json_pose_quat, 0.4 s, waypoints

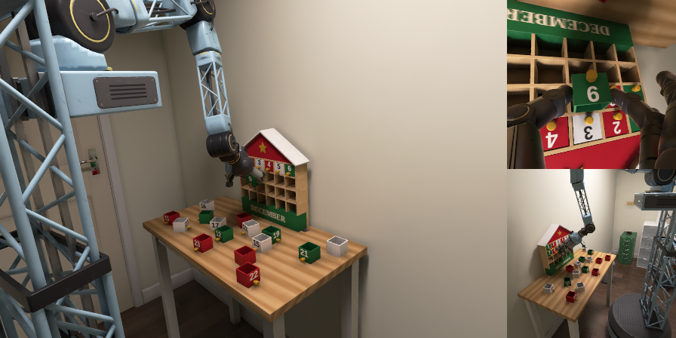R 705 40 207, 75 14 -64, -5 99 15, 46, tips 0 -36 176, 30 95 176, 0 33 178, -30 96 176. Camera -294 -697 562, 78 57 -25, 57 -82 -7
{"arm": {"position": [0.705, 0.040, 0.207], "rotation": [0.415, 0.007, 0.906, 0.081], "gripper": 0.046, "thumb": [0.000, -0.036, 0.176], "index": [0.030, 0.095, 0.176], "middle": [0.000, 0.033, 0.178], "ring": [-0.030, 0.096, 0.176]}}

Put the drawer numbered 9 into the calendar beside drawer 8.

{"arm": {"position": [0.714, 0.035, 0.204], "rotation": [0.407, 0.012, 0.910, 0.075], "gripper": 0.031, "thumb": [0.000, -0.023, 0.173], "middle": [0.000, 0.014, 0.173], "ring": [-0.030, 0.095, 0.176]}}
